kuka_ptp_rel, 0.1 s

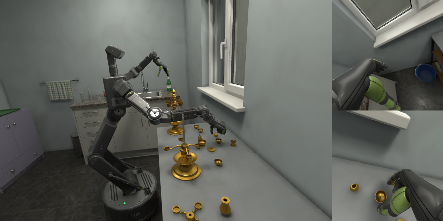R joints 37 46 -13 55 51 -53 20, 600 -528 85, 17 30 -94, 85 -53 -1, 41, tips 15 8 125, 15 85 125, 7 43 74, -10 40 66, -21 39 60. L joints 103 47 -66 90 78 -99 41, 528 254 449, -9 -3 -100, -100 -3 10, 96, tips 15 12 123, 21 -106 124, 4 -106 125, -13 -107 122, -28 -104 102. Torso joints 453. Base. Camera -71 -1361 572, 33 90 -28, 93 -37 -8

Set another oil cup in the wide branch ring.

R: PTP_REL {A1 -0.19, A2 -0.48, A3 -0.10, A4 -0.83, A5 -1.15, A6 1.05, A7 1.16}
R: GRIP(41.2)
